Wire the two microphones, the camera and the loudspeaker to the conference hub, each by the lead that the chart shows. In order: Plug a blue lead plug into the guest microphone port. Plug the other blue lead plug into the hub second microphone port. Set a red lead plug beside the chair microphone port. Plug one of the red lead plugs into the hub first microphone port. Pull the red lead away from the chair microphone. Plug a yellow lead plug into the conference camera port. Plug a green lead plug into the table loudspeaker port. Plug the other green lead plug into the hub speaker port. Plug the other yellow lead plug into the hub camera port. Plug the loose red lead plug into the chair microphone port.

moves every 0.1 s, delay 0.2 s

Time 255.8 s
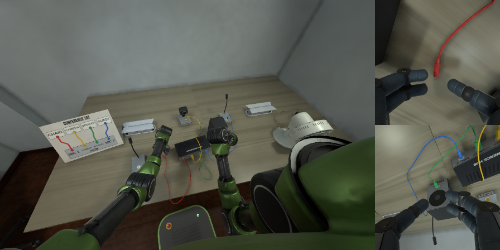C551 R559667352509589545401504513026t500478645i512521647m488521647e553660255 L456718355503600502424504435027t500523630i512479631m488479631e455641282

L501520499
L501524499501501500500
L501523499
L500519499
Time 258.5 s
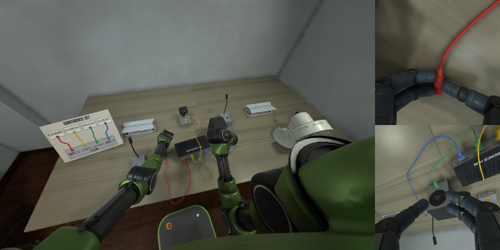C551 R559667352509589545401504513026t500478645i512521647m488521647e553660255 L457729356503600503424504436007t500514627i512489630m488490630e456638287

L499468499
L499469498
L500475499
L500486499
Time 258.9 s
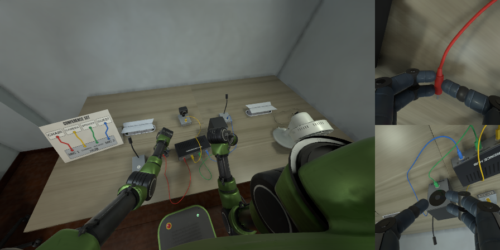C551 R559666352509589545401504513026t500478645i512521647m488521647e553660255 L457720356503600504424505436007t500514627i512489630m488490630e455642282

hold
hold
hold
L499497498503501497500
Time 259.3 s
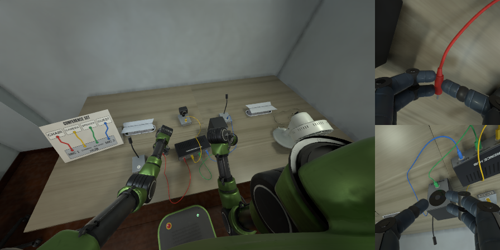C551 R559666352509589545401504513026t500478645i512521647m488521647e553660255 L457716356503600504424504436007t500514627i512489630m488490630e455642281

L498496496506502494500
L495492493511503487500
L493487489515503481500
L489481484519501475500
L487477480520497470500
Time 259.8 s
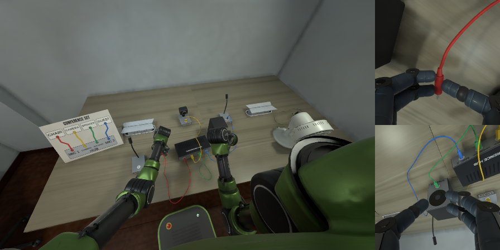C551 R559667352509589545401503513026t500478645i512521647m488521647e553660255 L456715354513598512423518439007t500514627i512489630m488490630e451649271

L485474479518492466500
L483473479515488464500
L480475480511483463500
L477478480508480463500
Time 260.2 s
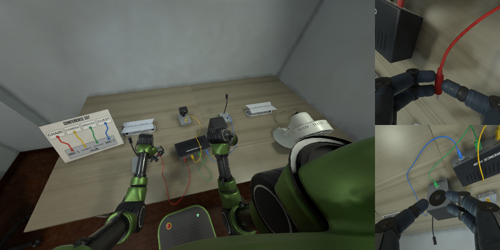C551 R559666352509589545401503513026t500478645i512521647m488521647e553660256 L453706349546582535441557443007t500514627i512490630m488490630e444657252

L474480480506477463500
L471482481504475464500
L469486482502475464500
L468490483500476464500
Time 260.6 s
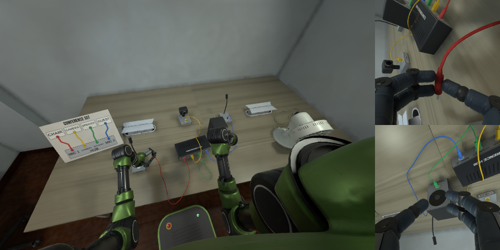C551 R559666352509589545401504513026t500478645i512521647m488521647e553660256 L445698342565551556488580441007t500514627i512490630m488490630e441659239

L469495486498477464500
L470500488496478463500
L471505490496478463500
L472510491496478462500
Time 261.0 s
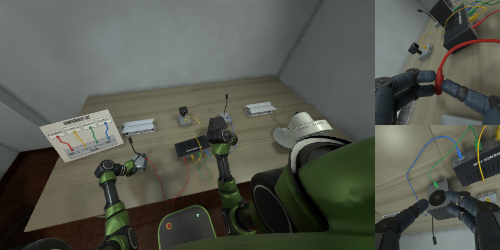C551 R559666352509589545401504513026t500478645i512521647m488521647e553660256 L433694338561524575540573444007t500514627i512490630m488490630e441659235

L475515492495478463500
L477520494495479464500t500495497i500503499
L481522495494481467500
L484522496494483471500
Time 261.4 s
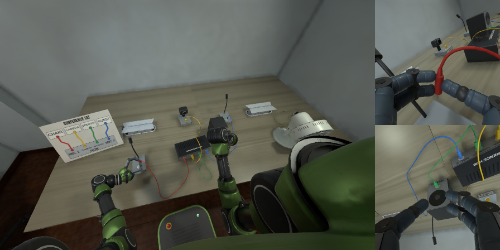C551 R559666352509589545401504513026t500478645i512521647m488521647e553660256 L423698335545503589581540458007t500514627i512490630m488490630e440659234

L489518497495487479500
L493513498496491486500
L497506499498495492500
L499502499
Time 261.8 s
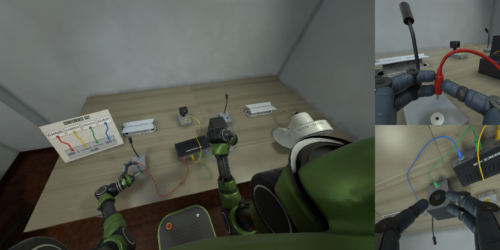C551 R559666352509589545401504513026t500478645i512521647m488521647e553660256 L417705334526498596596508474007t500513627i512489630m488490630e439659235

hold
hold
hold
L500504498499501501500
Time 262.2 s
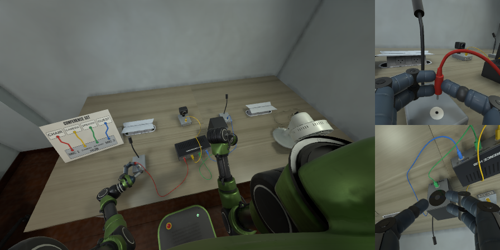C551 R559666352509589545401504513026t500478645i512521647m488521647e553660256 L416706334523498597597503477007t500513627i512489630m488490630e438659235

L500508497
L500512496498501501500
L501514497
L501512500
L502509503499500500500
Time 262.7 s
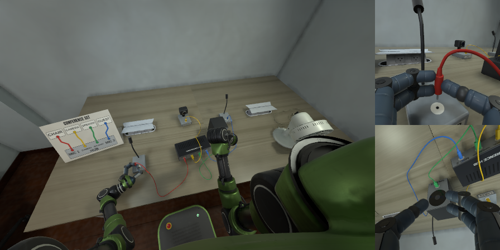C551 R559666352509589545401504513026t500478645i512521647m488521647e553660256 L416709333524500597597503476007t500513627i512489630m488490630e437659236

L502507504
L502506503
L501506501
L500505499
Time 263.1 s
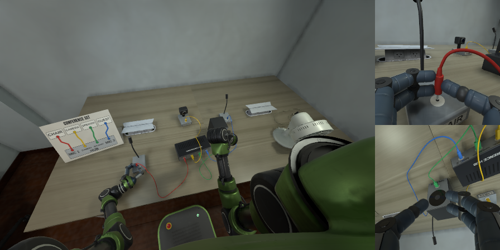C551 R559666352509589545401504513026t500478645i512521647m488521647e553660256 L417713334525500597597503475007t500513627i512489630m488490630e435658239

hold
hold
hold
L500503499t500494497i500505498m500506497
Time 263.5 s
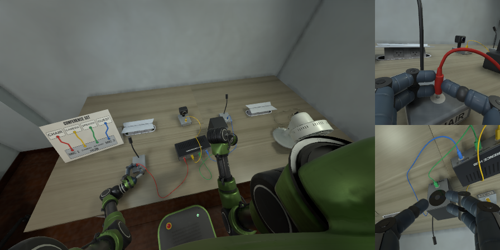C551 R559666352509589545401504513026t500478645i512521647m488521647e553660256 L416715335525501597597503475007t500513627i512489630m488490630e434658240

L500505499499501501500t500492495i500507497m500507496
L500507499t500491495m500508496
L500507499
L501505499
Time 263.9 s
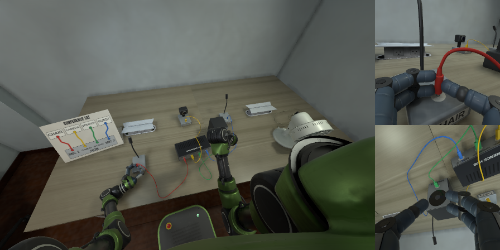C551 R559666352509589545401504513026t500478645i512521647m488521647e553660256 L416716335525501597597504475006t500513626i512490630m488491630e433658241

L501504500
L500504500
L499504498
L500504497
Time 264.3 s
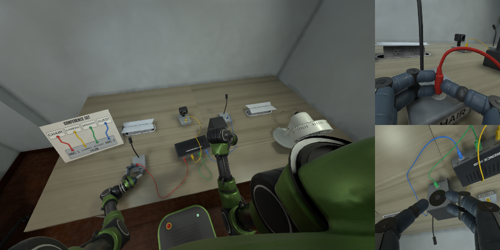C551 R559667352509589545401504513026t500478645i512521647m488521647e553660256 L416716335525501597597504475006t500513626i512489630m488491630e432658242

L501503496
L502503497
L502503498
L502501499t500492496i500508496
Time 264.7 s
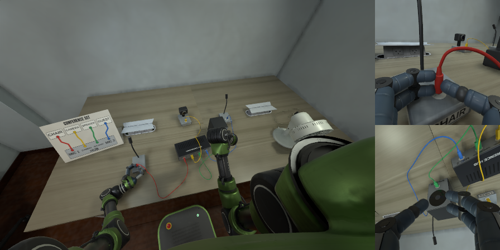C551 R559667352509589545401504513026t500478645i512521647m488521647e553660256 L416716335525502597597504475005t500513626i512489630m488491631e432658241

L501498499
hold
L500499499500500500500
hold
